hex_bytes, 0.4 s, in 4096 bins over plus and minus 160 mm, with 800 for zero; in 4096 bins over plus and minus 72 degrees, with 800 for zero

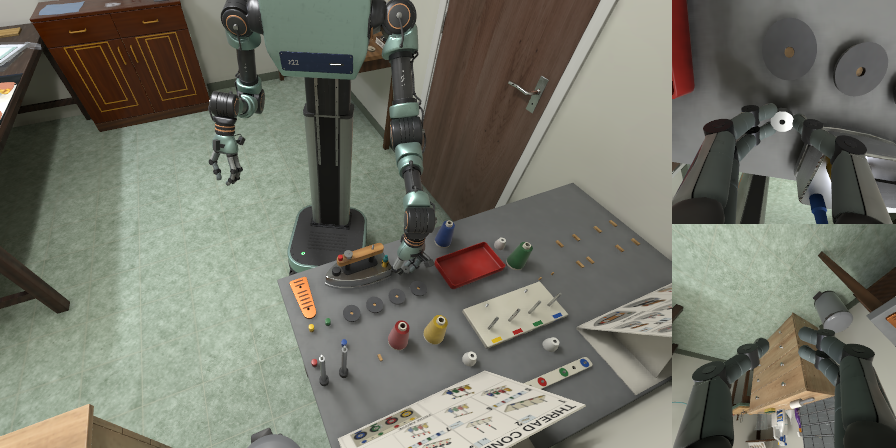R -371 754 847, -15 91 -38, 88 -5 -48, 32, tips 0 -25 145, 12 24 147, -12 24 147. L 217 912 592, 0 100 0, -85 0 -53, 15, tips 0 17 145, 12 -16 146, -12 -16 146. Base. Camera 942, 0 76 65, 100 0 0

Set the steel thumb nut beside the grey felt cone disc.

800800800800800800BE780080080080080080080080080080E81088A800800800FEC800800800800800800800800800800800800
